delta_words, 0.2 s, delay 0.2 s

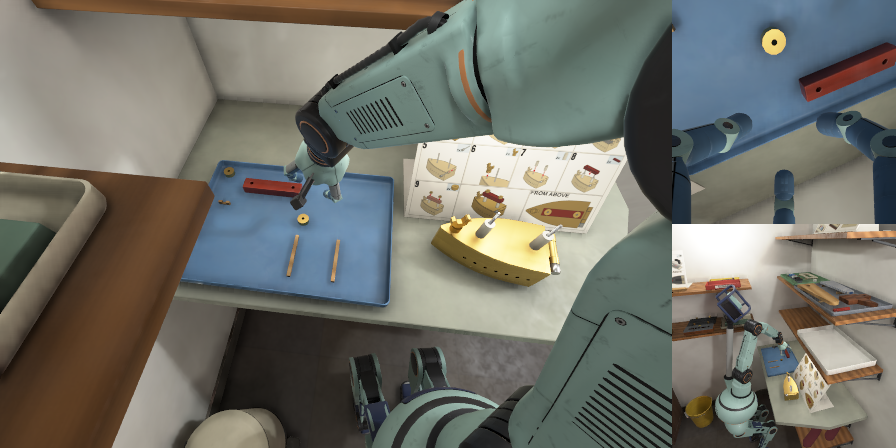R -39 475 400, -14 91 38, -53 -40 75, 60, tips 0 -38 146, 33 19 147, -32 19 147. Base. Head -7 59. Camera 597, 0 86 52, 100 0 0

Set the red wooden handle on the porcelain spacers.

R left 90 down 41 away 36 tipnear 13 ccw 12 tipright 8 open 1t500500500i500500500m500500500 B500500500
